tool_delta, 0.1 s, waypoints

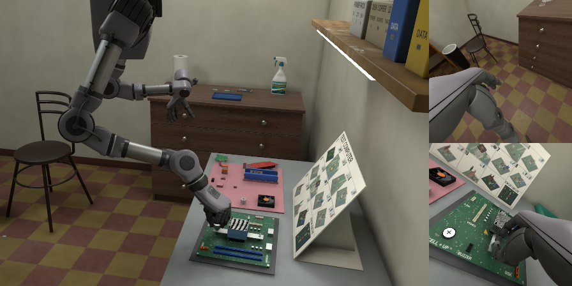R 35 661 964, -1 100 1, 96 1 -29, 6, tips 15 33 124, 22 61 125, 5 45 62, -12 43 55, -28 40 51. L -121 574 1713, 38 92 7, 76 -27 -59, 96, tips 15 12 123, 26 -105 124, 5 -106 125, -16 -106 122, -40 -102 103. Base. Camera 713, 2 38 93, 100 -4 0

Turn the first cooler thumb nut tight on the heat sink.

R498500500499500564494t503509498i499492497m500499500r500499501l500500500 L500500500500500500500 B500500500
